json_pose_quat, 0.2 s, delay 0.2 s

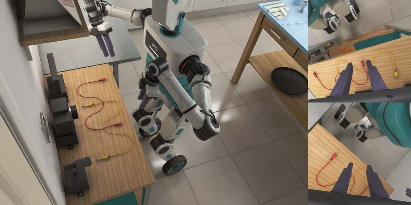R 329 -153 1078, -15 44 -89, -42 78 46, 38. L 325 210 1079, 14 -19 -97, 32 94 -14, 38. Base. Camera 740 909 2061, -36 -53 -77, -87 48 8
{"right": {"position": [0.329, -0.153, 1.078], "rotation": [0.021, 0.229, -0.944, -0.238], "gripper": 0.038}, "left": {"position": [0.325, 0.210, 1.079], "rotation": [0.082, 0.156, 0.981, -0.082], "gripper": 0.038}, "base": [0.000, 0.000, 0.000]}

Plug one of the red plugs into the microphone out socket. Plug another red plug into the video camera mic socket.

{"right": {"position": [0.349, -0.165, 1.017], "rotation": [0.145, 0.068, -0.978, -0.130]}, "left": {"position": [0.379, 0.173, 1.018], "rotation": [-0.059, 0.118, 0.991, -0.036]}}
